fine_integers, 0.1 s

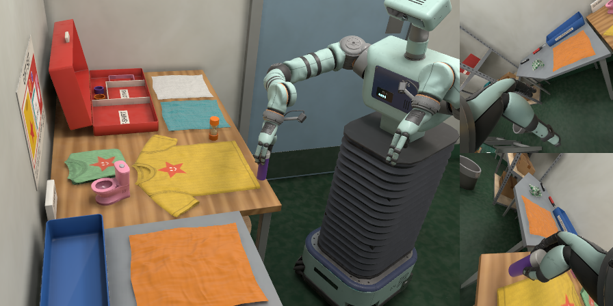R 651 -64 923, 0 0 -100, 93 37 0, 23, tips 13 21 105, 18 57 105, 3 57 105. L 538 282 1103, 0 0 -100, -97 -23 0, 81, tips 13 10 103, 18 -89 104, 3 -90 105. Base. Camera 1470 730 1671, -54 -64 -55, -79 61 7
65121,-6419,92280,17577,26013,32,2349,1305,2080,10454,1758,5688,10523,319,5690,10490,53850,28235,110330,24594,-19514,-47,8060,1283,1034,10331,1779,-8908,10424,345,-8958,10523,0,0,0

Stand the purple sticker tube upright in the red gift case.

65253,-7119,96096,18022,25694,9,854,1394,3427,10105,1705,4753,10259,350,5214,10327,53851,28234,110328,24597,-19517,-51,8060,1283,1034,10332,1779,-8908,10424,345,-8958,10523,0,0,0
